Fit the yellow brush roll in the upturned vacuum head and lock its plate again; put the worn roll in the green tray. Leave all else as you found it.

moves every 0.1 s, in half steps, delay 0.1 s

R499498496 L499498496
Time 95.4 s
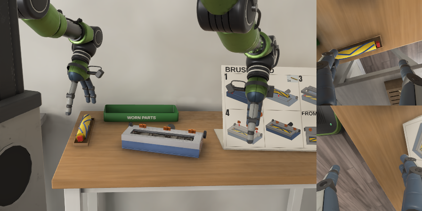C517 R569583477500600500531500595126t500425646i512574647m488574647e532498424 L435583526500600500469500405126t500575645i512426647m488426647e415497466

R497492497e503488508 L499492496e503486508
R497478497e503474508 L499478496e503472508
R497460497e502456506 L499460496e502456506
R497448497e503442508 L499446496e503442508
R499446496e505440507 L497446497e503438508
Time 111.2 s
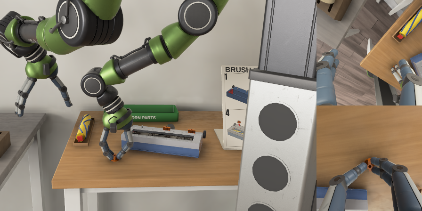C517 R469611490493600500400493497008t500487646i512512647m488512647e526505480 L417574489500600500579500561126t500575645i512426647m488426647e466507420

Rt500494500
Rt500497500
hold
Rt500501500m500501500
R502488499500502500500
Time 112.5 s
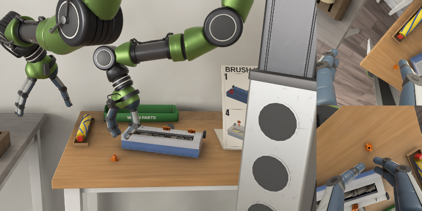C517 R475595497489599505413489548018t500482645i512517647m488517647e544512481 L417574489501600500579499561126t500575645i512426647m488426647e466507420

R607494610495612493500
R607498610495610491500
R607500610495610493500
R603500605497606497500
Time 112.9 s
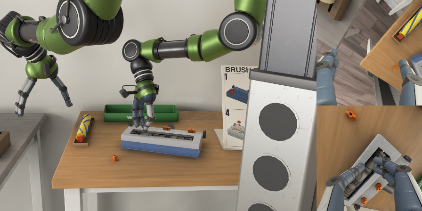C517 R491594513496600507454492589018t500482645i512517647m488517647e556514482 L417574489501600500579499561126t500575645i512426647m488426647e466506420

R596498597499598498500
R583498583502584499500
R565498564502566499500
R545500543502546499500
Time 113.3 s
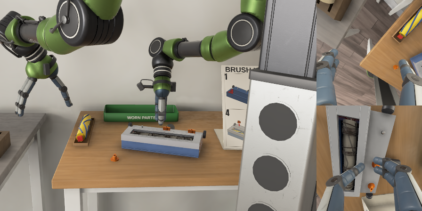C517 R506594528500600506503494600018t500482645i512517647m488517647e563515481 L417574489500600500579500561126t500575645i512426647m488426647e466507420

hold
R512498511
R505498502
hold
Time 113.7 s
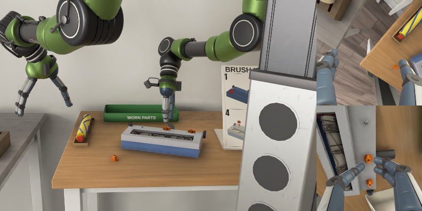C517 R510594532501600507518493598018t500482645i512517647m488517647e564515480 L417574489500600500579500561126t500575645i512426647m488426647e466506420

hold
R501514497500504500500
R501528496500506500500
R501538496
R501538497501504502500
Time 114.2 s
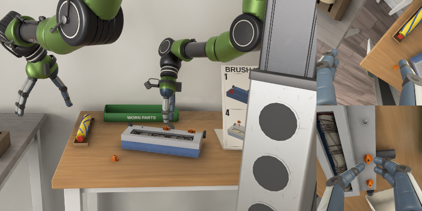C517 R510596532502600507520493598018t500482645i512517647m488517647e564515480 L417574489500600500579500561126t500575645i512426647m488426647e466507420

R499534498
R499530498501502502500
R501522497
R502512499
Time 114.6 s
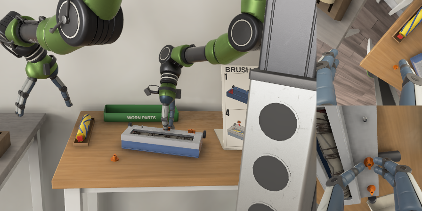C517 R510601532501600507522493597018t500482645i512517647m488517647e563515481 L417574489500600500579500561126t500575645i512426647m488426647e466507420

hold
hold
hold
Rt500504500i500495500m500496500
Rt500505500m500495500
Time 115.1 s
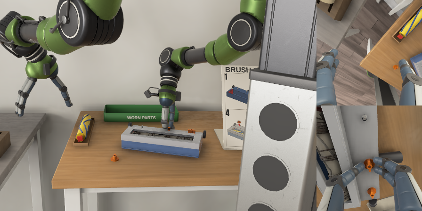C517 R510603532501600507522493597018t500482645i512517647m488517647e563515482 L417574489500600500579500561126t500575645i512426647m488426647e466507420

Rt500501500i500494500m500495500
Rt500499500i500494500m500495500
Ri500494500m500495500
Ri500499500m500497500
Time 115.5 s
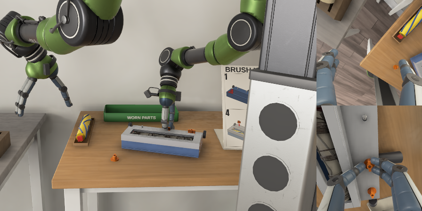C517 R510603532501600507522493597012t500483646i512511647m488511647e563515482 L417574489500600500579500561126t500575645i512426647m488426647e466506420

Rt500509497i500494497m500494497
Rt500517493i500488494m500489494
R501500496500498500500t500522490i500483492m500484492
R501500497500490500500
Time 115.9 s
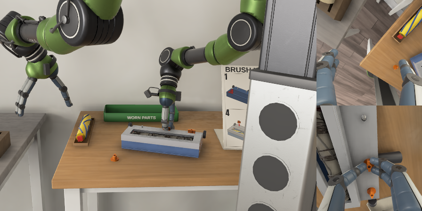C517 R510603532501600507522493597007t500487644i512510647m488510647e563515482 L417574489500600500579500561126t500575645i512426647m488426647e466506420

R501500497500480500500
R501500497500462500500
R501500497500444500500
R501498497500420500500
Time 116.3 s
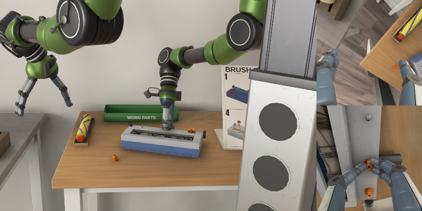C517 R510603532500600507510493599007t500487644i512510647m488510647e563515482 L417574489500600500579500561126t500575645i512426647m488426647e466506420

R501498497500402500500
R504498499499390498500
R504498499499384498500
R504498499501382497500
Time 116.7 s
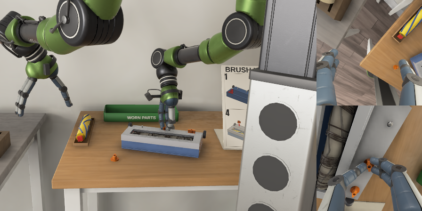C517 R510603532497600507462493592007t500487644i512510647m488510647e560514484 L417574489500600500579500561126t500575645i512426647m488426647e466507420

R502498499502382499500
R502498499502382499500
R502498499500380500500
R503498501499380498500
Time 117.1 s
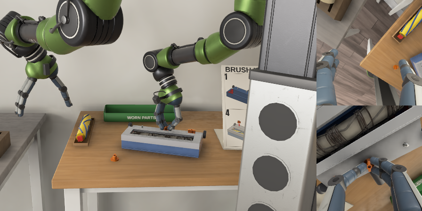C517 R510603532493600504415492553007t500487644i512510647m488511647e558514484 L417574489500600500579500561126t500575645i512426647m488426647e466507420

R503498501499380498500
R503498501502380499500
R502498499502380499500
R502498499502380499500
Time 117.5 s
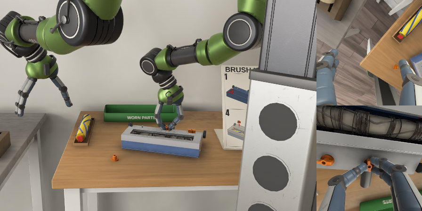C517 R510602532492600499401492492007t500487644i512510647m488511647e560515482 L417574489500600500579500561126t500575645i512426647m488426647e466507420

R502498499502382499500
R500498500502382499500
R500498500502382499500
R500498500502380499500
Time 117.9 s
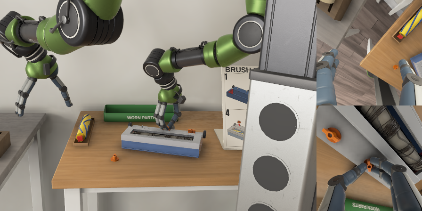C517 R510602532494600495424493436007t500487644i512510647m488511647e565515477 L417574489500600500579500561126t500575645i512426647m488426647e466506420

R500498500503380501500
R500498500503380501500
R500498500503384501500
R500494500503398501500
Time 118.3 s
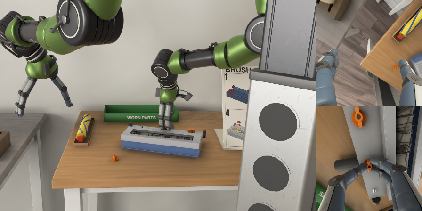C517 R510602532498600493477493403007t500487644i512510647m488511647e572515472 L417574489500600500579500561126t500575645i512426647m488426647e466506420

R502490499503418501500
R500482500503442501500
R502476499503464501500
R503466503500488500500
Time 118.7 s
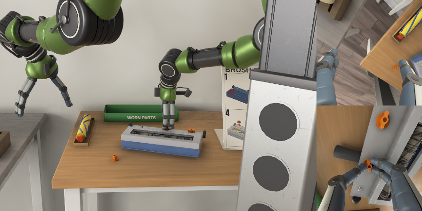C517 R510601533501600493520493402007t500487644i512510647m488511647e576515469 L417574489500600500579500561126t500575645i512426647m488426647e466506420

R510460511500512500500
R522466532498544501500
R539480556498570501500
R552490579500592500500
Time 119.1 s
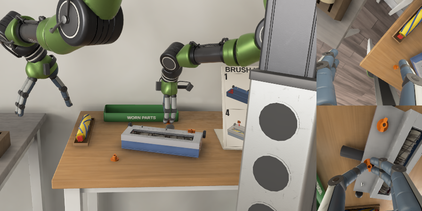C517 R512596535501600493512493401007t500487644i512510647m488511647e577515467 L417574489500600500579500561126t500575645i512426647m488426647e466506420

R559496594500604500500
R563498601501612497500
R565500604501616497500
R565504600501618497500
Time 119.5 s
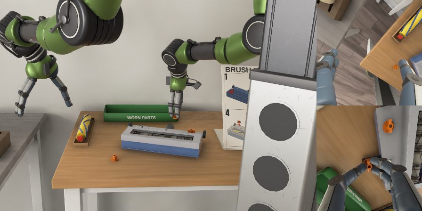C517 R520595549496600493460492409007t500487644i512510647m488511647e571515472 L417574489500600500579500561126t500575645i512426647m488426647e466506420

R560512591499616498500
R546532569499608498500
R530552542499600498500
R516566520501590497500
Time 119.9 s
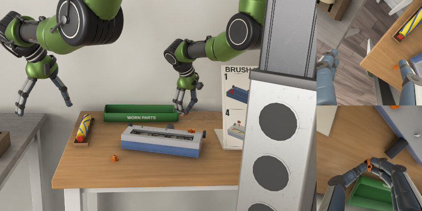C517 R528598562493600496416492447007t500487644i512510647m488511647e563515484 L417574489500600500579500561126t500575645i512426647m488426647e466507420

R507570508501582497500
R503562501501566497500
R501548497499550498500
R501530497500532500500
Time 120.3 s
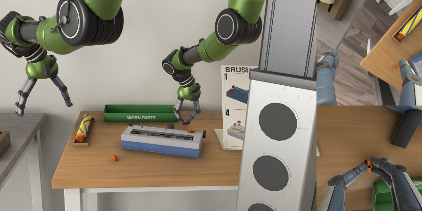C517 R530609564493600499401493486007t500487644i512510647m488511647e557512495 L417574489500600500579500561126t500575645i512426647m488426647e466507420

hold
hold
hold
hold
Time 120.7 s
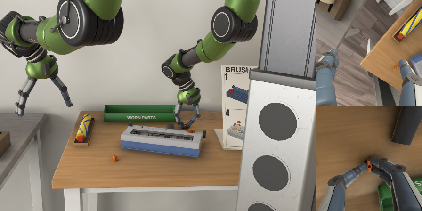C517 R530611564493600500400493496007t500487644i512510647m488511647e554511498 L417574489500600500579500561126t500575645i512426647m488426647e466507420

hold
Rt500516492i500485492m500486493
Rt500508497i500494496m500494497
Rt500499500i500503499m500503499
Rt500495502i500506500m500506500
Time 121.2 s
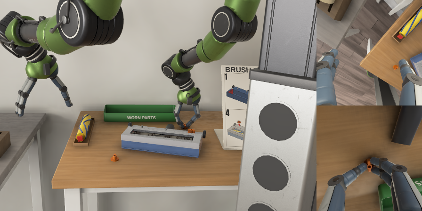C517 R530612564493600500400493496007t500487644i512511647m488511647e554511499 L417574489500600500579500561126t500575645i512426647m488426647e466507420

Rt500494502i500507500m500507500
Ri500505500m500505500
Rt500498500i500502500m500502500
hold
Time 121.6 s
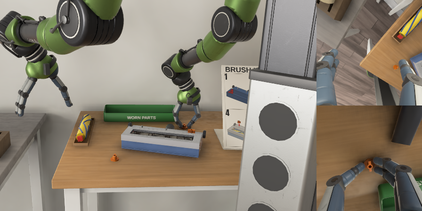C517 R530611564493600500400493496019t500481646i512517647m488518646e554511499 L417574489500600500579500561126t500575645i512426647m488426647e466507420

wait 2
R501486497500502500500
R501466497500506500500
R501442497500528500500
R503420497500558500500
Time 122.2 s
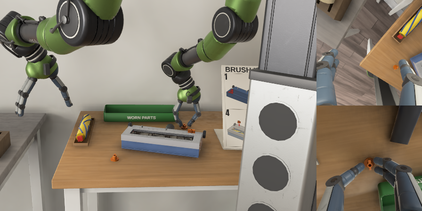C517 R530609564493600500400493498019t500481646i512517647m488518646e555511498 L417574489500600500579500561126t500575645i512426647m488426647e466507420

R504414482501590502500
R504422458504612505500
R506444428506624511500
R509468399510628516500
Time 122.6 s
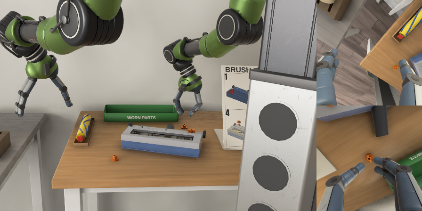C517 R530597561492600505409491541019t500481646i512517647m488518646e558512494 L417574489500600500579500561126t500575645i512426647m488426647e466507420

R511484381510632516500
R512494373502634512500
R511496375492630507500
R510498384481620500500
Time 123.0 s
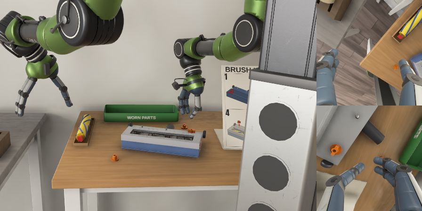C517 R531594545492598516457482588019t500481646i512517647m488518646e566515479 L417574489500600500579500561126t500575645i512426647m488426647e466507420

R507500400478602497500
R505500420480580499500
R505500443487556498500
R504500464
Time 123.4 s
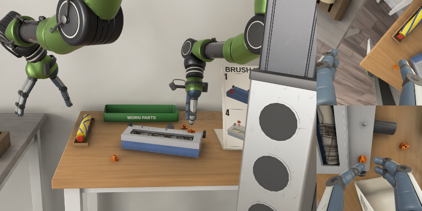C517 R532594530500600509508491599019t500481646i512517647m488518646e572515469 L417574489500600500579500561126t500575645i512426647m488426647e466506420

hold
hold
R501500497500502500500
hold
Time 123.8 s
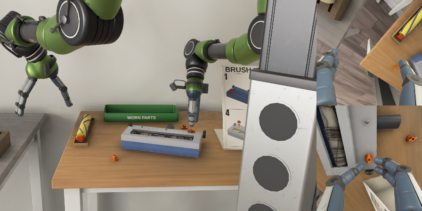C517 R532594527501600507517493598019t500481646i512517647m488518646e573515466 L417574489500600500579500561126t500575645i512426647m488426647e466506420

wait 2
R502512499500504500500
R500526500501510502500
R501536502
R501536502501508502500
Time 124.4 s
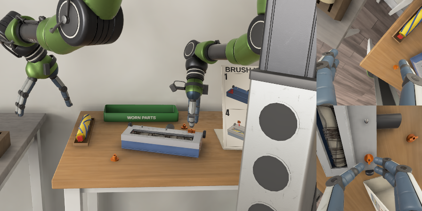C517 R532596527501600507519493598019t500481646i512517647m488518646e573515466 L417574489500600500579500561126t500575645i512426647m488426647e466506420

R500534500500504500500
R501530497
R501522497
hold
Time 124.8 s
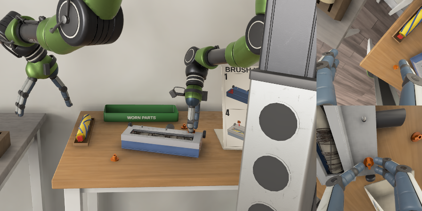C517 R532601527501600507523493597019t500481646i512517647m488518646e572515468 L417574489500600500579500561126t500575645i512426647m488426647e466506420

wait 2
Rt500501500
hold
Rt500504500i500496500m500496500
Rt500505500i500495500m500495500
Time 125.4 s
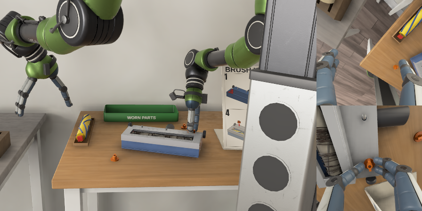C517 R532603527501600507523493597019t500482645i512517647m488518646e572515468 L417574489500600500579500561126t500575645i512426647m488426647e466506420

Rt500502500i500495500m500495500
Rt500499500i500495500m500495500
Ri500495500m500495500
Ri500498500m500495500
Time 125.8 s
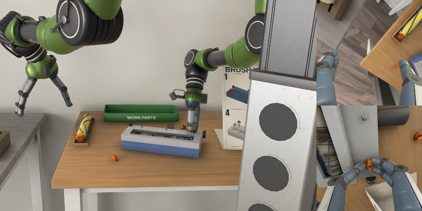C517 R532603527501600507523493597012t500484646i512512647m488512647e572515468 L417574489500600500579500561126t500575645i512426647m488426647e466506420

Rt500506498i500497498m500497498
Rt500514495i500491496m500492496
Rt500521490i500485493m500486493
Rt500519491i500484493m500485493
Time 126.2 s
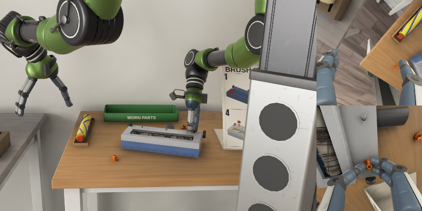C517 R532603527501600507523493597007t500487644i512511647m488511647e572515468 L417574489500600500579500561126t500575645i512426647m488426647e466506420

R499500498500498500500
R499500498500490500500
R502500499500478500500
R502498499500462500500
R502498499500444500500
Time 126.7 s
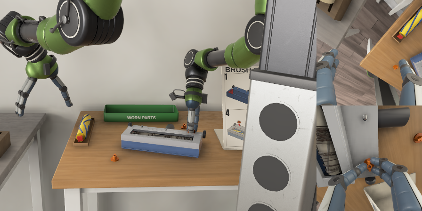C517 R532603527501600507519493598007t500487644i512511647m488511647e572515469 L417574489500600500579500561126t500575645i512426647m488426647e466506420

R502498499500422500500
R502498499500402500500
R502498499500390500500
R502498499500384500500
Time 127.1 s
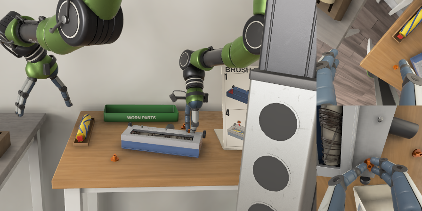C517 R532603527498600507484493598007t500487644i512511647m488511647e571515471 L417574489500600500579500561126t500575645i512426647m488426647e466506420

R502498499500382500500
R502498499502382499500
R502498499502380499500
R502498499502380499500
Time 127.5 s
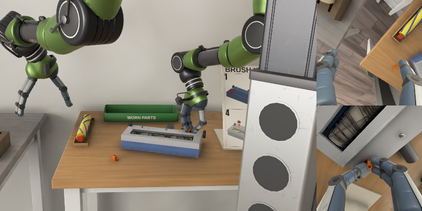C517 R532603527494600505430492571007t500487644i512511647m488511647e571515472 L417574489500600500579500561126t500575645i512426647m488426647e466506420

R502498499501380497500
R502498499501380497500
R502498499502380499500
R502498499500382500500
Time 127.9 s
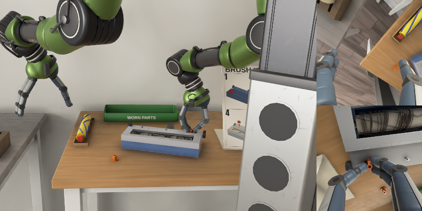C517 R532603527493600501402492516007t500487644i512511647m488511647e573515469 L417574489500600500579500561126t500575645i512426647m488426647e466506420

R502498499500382500500
R500498500502382499500
R500498500502380499500
R500498500502380499500
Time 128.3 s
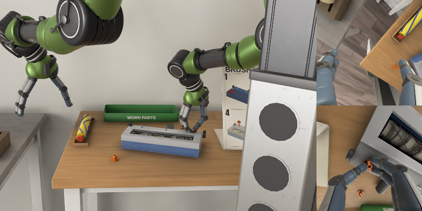C517 R532602528493600496411492456007t500487644i512511647m488511647e578514465 L417574489500600500579500561126t500575645i512426647m488426647e466506420

R500498500502380499500
R499498498503380501500
R499498498503382501500
R501496497503384501500
